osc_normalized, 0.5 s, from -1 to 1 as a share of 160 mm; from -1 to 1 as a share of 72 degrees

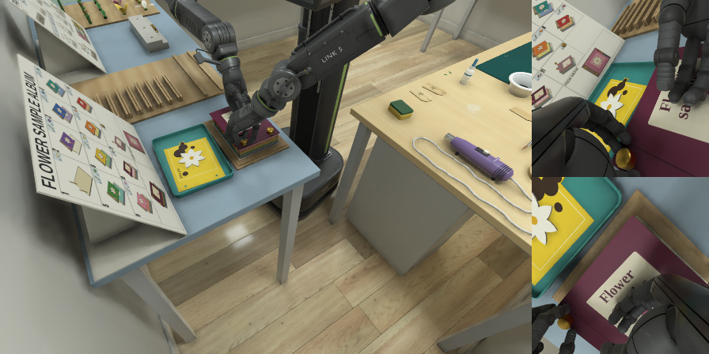R 450 164 886, 23 95 -21, -5 -21 -98, 18, tips 13 24 104, 20 55 105, 5 55 105, -8 34 56, -18 33 50. L 503 225 859, -1 0 -100, -73 68 1, 25, tips 11 -21 105, 20 -59 106, 5 -57 105, -8 -33 55, -18 -33 50. Base. Camera 845 656 1368, -45 -46 -77, -72 69 1

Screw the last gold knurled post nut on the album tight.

[0.000, 0.000, 0.000, 0.000, 0.000, 0.000, 0.45, 0.000, 0.000, 0.000, 0.000, 0.000, 0.000, 0.000, 0.000, 0.000, 0.000, 0.000, 0.000, 0.000, 0.000, 0.000, 0.011, 0.003, 0.008, 0.000, -0.004, 0.260, 0.70, 0.000, -0.031, 0.000, 0.000, 0.041, -0.001, 0.000, -0.024, 0.000, 0.000, 0.000, 0.000, 0.000, 0.000, 0.000, 0.000, 0.000, 0.000]
